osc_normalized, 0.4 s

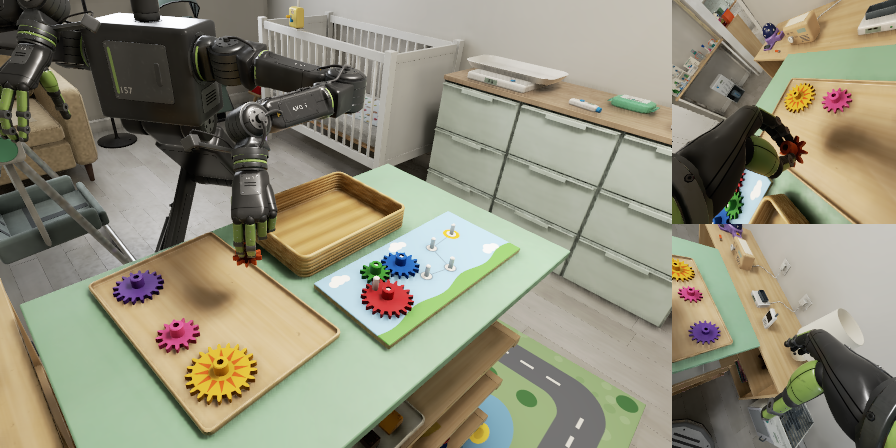R 426 -12 285, 0 0 -100, 100 0 0, 96, tips 15 -12 123, 21 106 124, 4 106 125, -13 107 122, -28 104 102. L 498 404 124, 1 0 -100, -94 -35 -1, 15, tips 15 -30 124, 24 -60 125, 6 -60 125, -10 -42 56, -22 -42 51. Camera 1101 660 605, -82 -13 -55, -18 98 5

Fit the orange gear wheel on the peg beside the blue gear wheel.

[0.000, 0.000, 0.000, 0.000, 0.000, 0.000, -1.00, 0.000, 0.000, 0.000, 0.000, 0.000, 0.000, 0.000, 0.000, 0.000, 0.000, 0.000, 0.000, 0.000, 0.000, 0.000, -0.211, 0.568, -0.002, 0.000, 0.001, 0.137, 1.00, 0.000, 0.000, 0.000, 0.000, 0.000, 0.000, 0.000, 0.000, 0.000, 0.000, 0.000, 0.000, 0.000, 0.000, 0.000]
